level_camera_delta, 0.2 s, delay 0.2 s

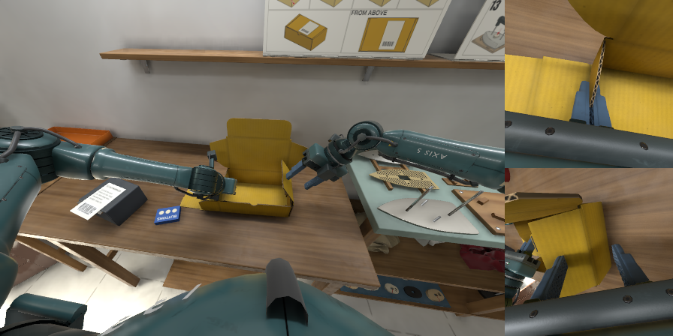R 143 372 357, -52 84 14, 84 53 -6, 64. L -96 456 403, 10 79 60, 99 0 -16, 2. Base. Head 8 42. Camera 474, 0 67 74, 100 0 0

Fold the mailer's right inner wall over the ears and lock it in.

R470516503502501504499 L497519497497500501498 B500500500
